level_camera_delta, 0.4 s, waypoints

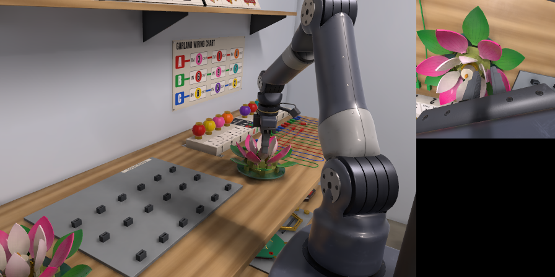R 203 417 1071, 1 100 6, -8 6 -100, 22. Base. Camera 525, 1 34 94, 100 -4 0

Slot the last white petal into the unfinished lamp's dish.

R501480500500500500538 B500500500
